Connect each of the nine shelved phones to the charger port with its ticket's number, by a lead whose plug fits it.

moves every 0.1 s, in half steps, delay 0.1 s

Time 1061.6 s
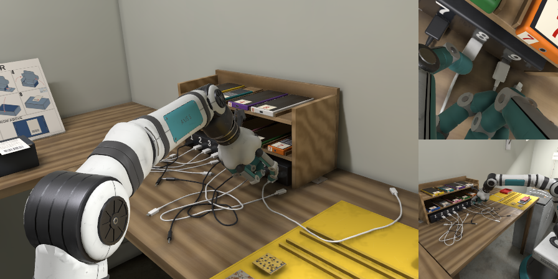C520 R522605475546583533538516409040t500458640i478506590m516523647r513502613l507494616e456560360

Rt500509498
Rt500505499
Rt500487502m498497500
Rt500499501
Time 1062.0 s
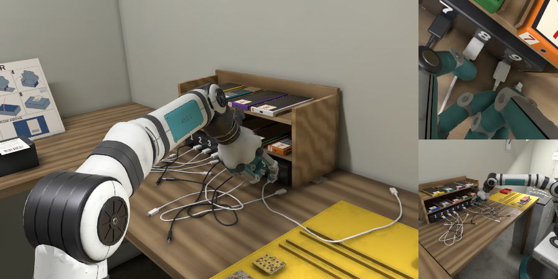C520 R522605475545583533538516409036t500464639i478506590m516523647r513502613l507494616e456560360

Rt500501500
hold
Rt500502500
hold
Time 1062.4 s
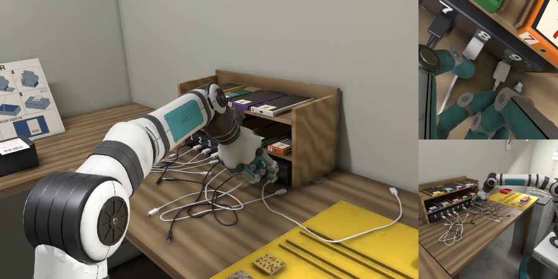C520 R522605475546583533538516409034t500464641i478506590m514520647r513502613l507494616e456560360

Rt500500501
hold
Rt500499501
Rt500499501
Rt500499501
Rt500499501
Rt500499501
Rt500511501m498496500
Rt500520501
Rt500517501
Rt500509502
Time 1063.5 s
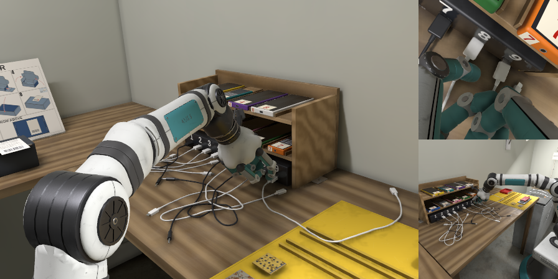C520 R522605475546583533538516409023t500477643i478506590m513517647r513502613l507494616e456560360

Rt500501503
Rt500498503
Rt500497502
hold
Rt500499500
hold
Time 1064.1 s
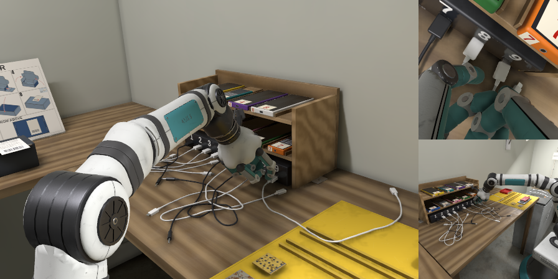C520 R522605475546583533538516409021t500479646i478506590m512516647r513502613l507494616e456560360

hold
R513508493495502504500
R524518490491502509500
R520520493
R506516497497500501500
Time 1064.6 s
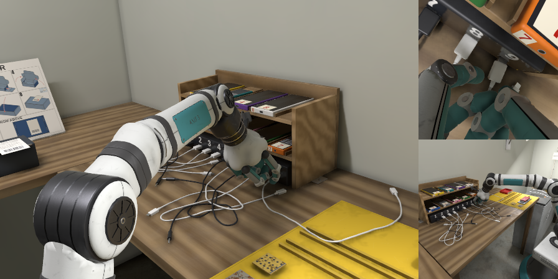C520 R526608474543586529537513408021t500479646i478506590m512516647r513502613l507494616e458562362

R499508497
hold
hold
hold
Rt500514500m494492500
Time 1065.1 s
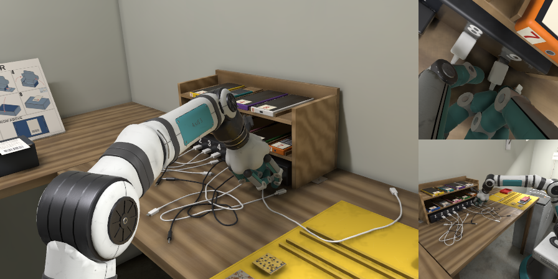C520 R526610474543586529537513408021t500479646i478506590m512516647r513502613l507494616e459562363

hold
Rm493491498
Rm494492497
Rt500509495m490487493
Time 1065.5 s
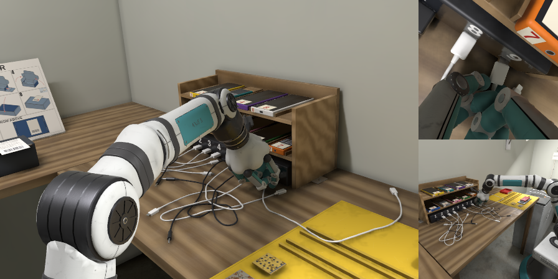C520 R526610474543586529537513408008t500490647i478506590m508511648r513502613l507494616e459562363

Rt500515490
Rt500515490m492488493
Rt500512490m493490493
hold
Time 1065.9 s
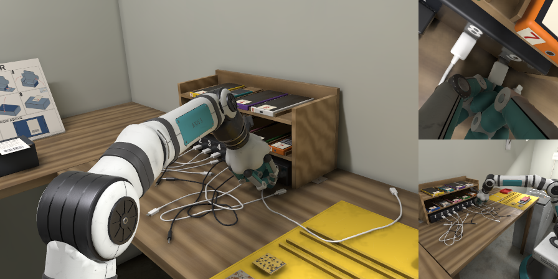C520 R526610474543586529537513408001t500497643i478506590m504508647r513502613l507494616e459562363

Rt500508492
Rt500504495
Rt500502498
Rt500500501
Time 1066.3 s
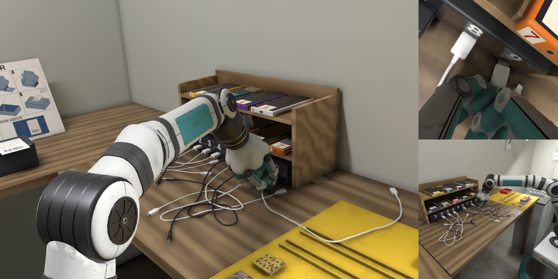C520 R526610474543586529537513408000t500498640i478506590m503507646r513502613l507494616e459562363

hold
Rt500500502
hold
R502498501t500499501
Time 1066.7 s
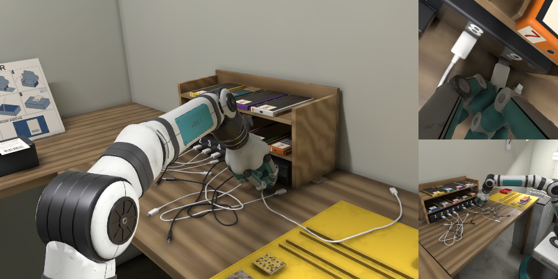C520 R526610474543586529537513408000t500498642i478506590m504507647r513502613l507494616e459562363

R502496501t500499501
R501494503
R500494504
R502496505
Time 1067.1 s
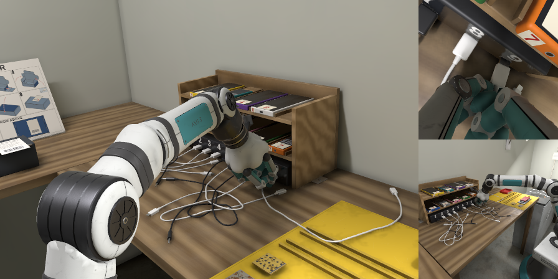C520 R525610475543586529537513408000t500497642i478506590m504507647r513502613l507494616e459562363

R506496506
R508498507t500498502
R510500506t500499500
R511500504t500500498
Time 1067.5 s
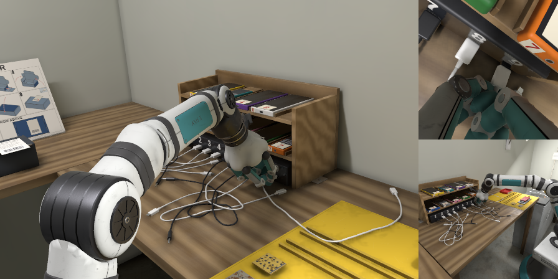C520 R525609476543586528537512408000t500498641i478506590m503508647r513502614l507494616e459563365

R513500505t500500497
Rt500502496
Rt500502499
Rt500502500
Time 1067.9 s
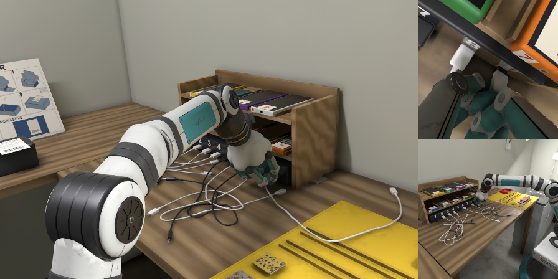C520 R527610477543586528536512408000t500496639i478506590m503506646r513502613l507494616e460564365

Rt500502501
hold
Rt500501501r497486487
hold
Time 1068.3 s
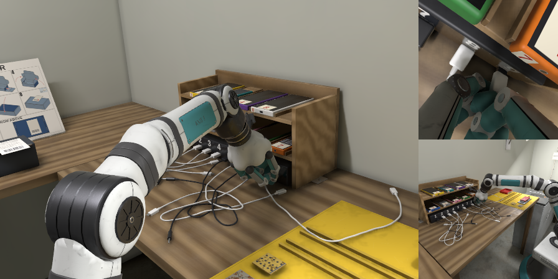C520 R527610477543586529536513408000t500496641i478506589m503507646r513502613l507494616e460564365

hold
R499498497499500497500r497486486
R499500497
R500502500498500495500
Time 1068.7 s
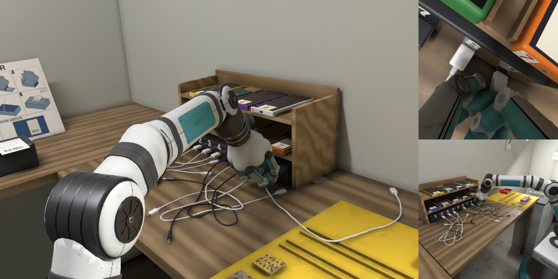C520 R527610477544585528537512408001t500496642i478506589m504507646r514501613l507494616e460563365

R501502498498500495500
R500502500498500495500t500500501
R501500498498500495500
R500502500498500495500
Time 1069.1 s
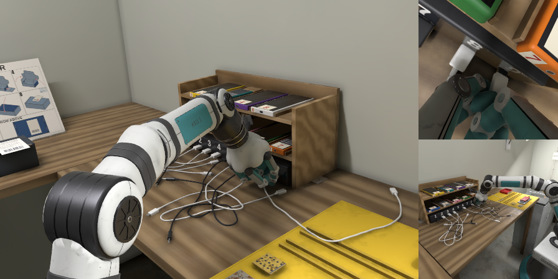C520 R527610477547584527537509408001t500496642i478506589m504507646r514501613l507494616e459563366

R500500500498500495500
R500502500498500495500t500500501
R501502498498500495500t500499501
R501502498498500495500t500499501
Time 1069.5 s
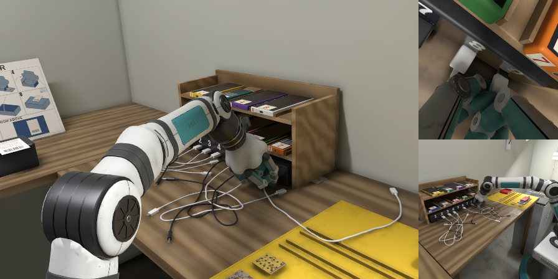C520 R528611477550582526537506407001t500496643i478506589m504507647r514501613l507494616e459563366

R499500497500500496500t500499501
R501500498
Rt500498502
hold
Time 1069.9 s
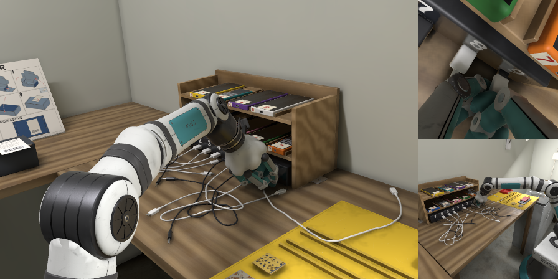C520 R528611477553581526537505407001t500496643i478506589m504507647r514501613l507494616e458563366

Rt500498502
Rt500492501m502502498
Rt500493501m505505500
Rm505506500
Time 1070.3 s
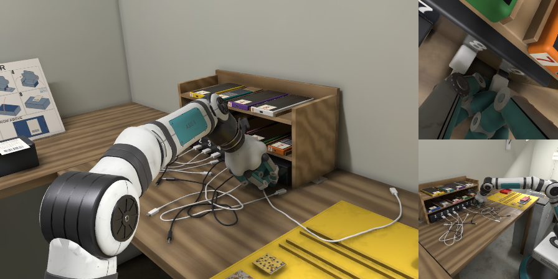C520 R528612477553581526537505407005t500492644i478506589m505508645r514501613l507494616e458563366

Rt500495498m505507501
Rt500492499m503504501
Rt500490500m501502501
Rt500494499
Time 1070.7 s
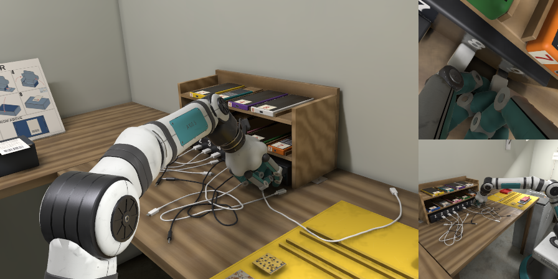C520 R528612477552581526538505407011t500490640i478506589m510513646r514501613l507494616e458563366

Rt500497499
Rt500501500
R498500503498500499500t500505497
Rt500508493
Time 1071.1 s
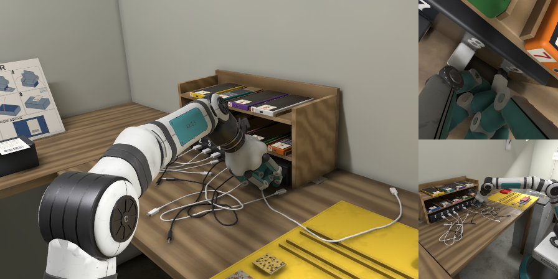C520 R528611477552581526538505408009t500493636i478506589m510514647r514501613l507494616e458563365

hold
Rt500503495
Rt500501496
Rt500499497
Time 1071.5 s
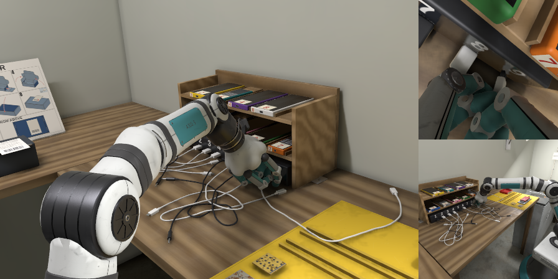C520 R528612477553581526538505408007t500496632i478506589m509514647r514501613l507494616e458563366

Rt500499497
Rr497486486
Rt500500499
Rt500501500r497486486
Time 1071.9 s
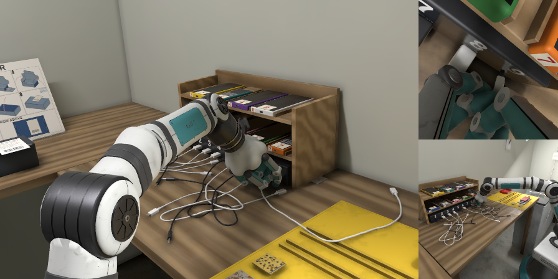C520 R528612477553581526538505408008t500495631i478506589m509514647r514501613l507494616e458563366

Rt500501502
Rt500502503
Rt500501504
Rt500501504
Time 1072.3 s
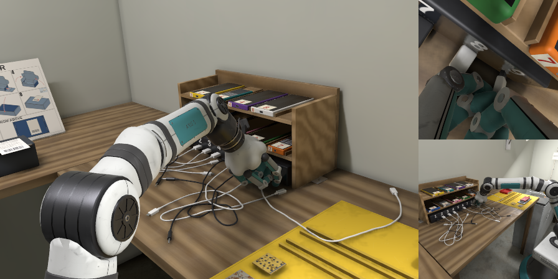C520 R528612477553581526538505408007t500495635i478506589m509514647r514501613l507494616e458563366

Rt500498505
Rt500496505
Rt500497503i501501503r498490491l504506492
Rt500498501r500498498l501502498
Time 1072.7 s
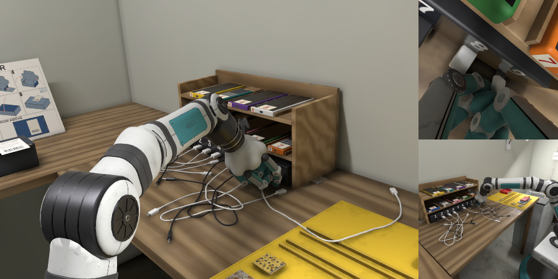C520 R528612477553581525538505407009t500493641i478506589m509514647r514501613l507494616e458563366

Rt500498501
Rl501502498
Rt500498501r500498498l501502498
hold
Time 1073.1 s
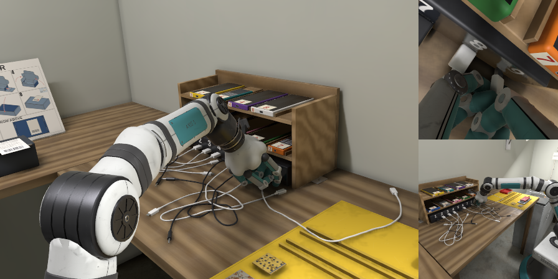C520 R528611477553581526538505408009t500494641i478507590m509514647r514503614l506494617e458563366

hold
hold
Rm500499500
hold
Rt500498501
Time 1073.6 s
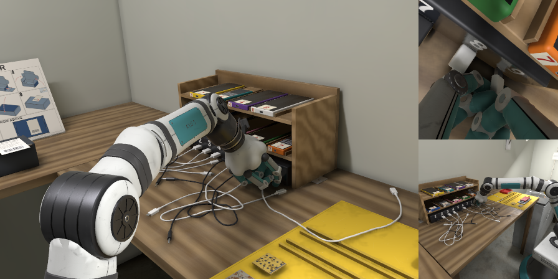C520 R528611477553581526538505408009t500494640i479507590m509514647r514503614l506494617e458563366

Rm499499500
hold
hold
Rm499499500
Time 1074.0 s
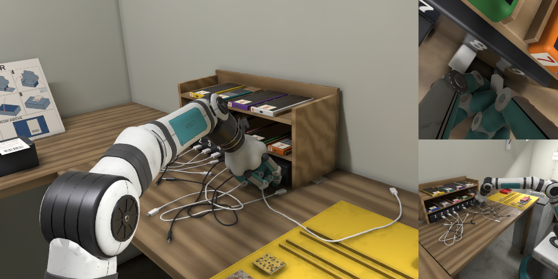C520 R528611477553581526538505408008t500494640i479507590m509513647r514503614l506494617e458563366

hold
hold
Rm499499500
hold
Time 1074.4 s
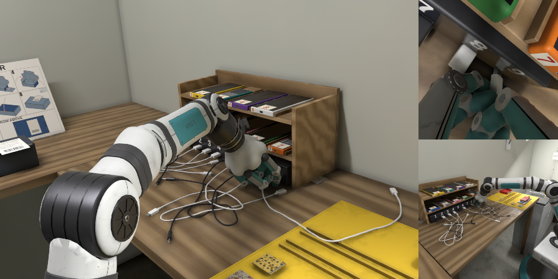C520 R528611477553581526538505408008t500494640i479507590m508512647r514503614l506494617e458563366

hold
R497498496m500499500
R494498494
R490498494m500499500
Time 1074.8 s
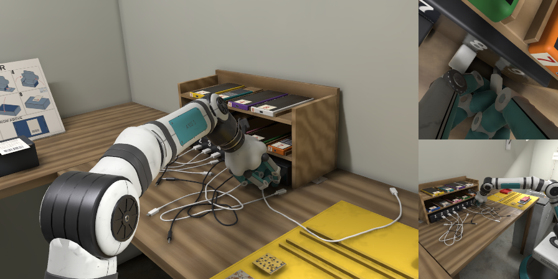C520 R528612477553581526538505408008t500493640i479507590m508512647r514503614l506494617e458563366

R484498491t500498501m499499500
R479498488
R477498487t500498500m499499500
R475500488t500499500
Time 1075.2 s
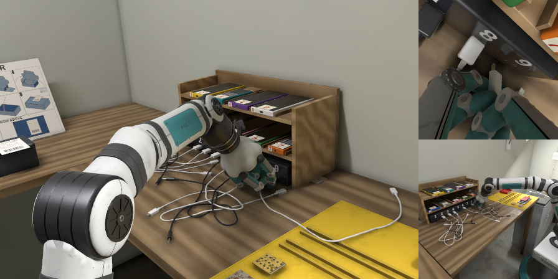C520 R524612476553581526538505408009t500491642i479507590m508511647r514503614l506494617e456562364

R476498489t500500499m499499500
R483498490t500502499
R490498494t500501499
Rt500499500
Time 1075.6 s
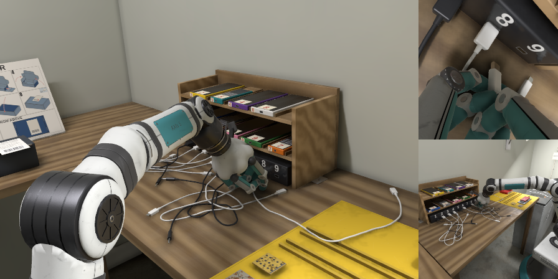C520 R520612474553581526538505408008t500491641i479507590m508510648r514503614l506494617e454561361

hold
hold
Rm499499500
hold
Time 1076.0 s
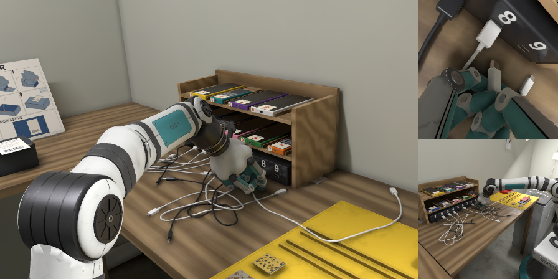C520 R519612473553581525538504408009t500490641i479507590m508510648r514503614l506494617e454560361

Rt500498500m501501500
hold
hold
R499498497t500498500
